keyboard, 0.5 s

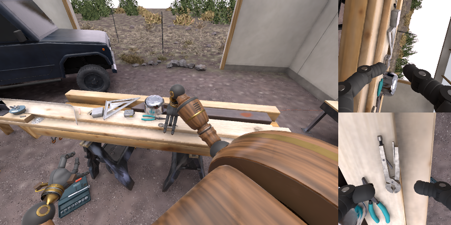R 15 574 602, -11 98 15, -19 13 -97, 45, tips 0 -32 129, 23 100 132, 0 30 131, -23 100 131. L -440 557 332, -15 18 97, -11 -98 17, 21, tips 0 20 145, 23 -103 129, 0 -19 146, -23 -103 129. Camera 1559, 0 65 76, 100 0 0

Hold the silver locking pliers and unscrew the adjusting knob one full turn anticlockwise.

R> d2 s1 x1 L> d2 s1
